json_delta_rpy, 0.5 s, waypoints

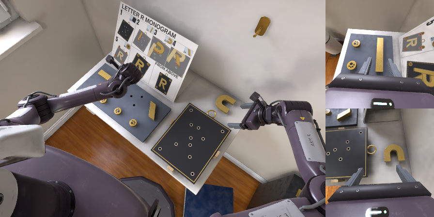R 580 -291 75, 13 55 -83, 97 -22 0, 96. L 542 277 73, 18 63 -75, 96 -28 0, 46. Base. Camera 125 -172 906, 39 20 -90, 41 -91 -2

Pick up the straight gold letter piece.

{"right": {"position": {"x": 0.2, "y": 0.5, "z": -0.2}}, "left": {"position": {"x": 13.8, "y": 49.7, "z": -46.7}, "rotation": {"roll": 0.3, "pitch": -0.3, "yaw": 1.9}}, "base": {"forward": -0.1, "left": 0.0, "turn_left": 0.0}}
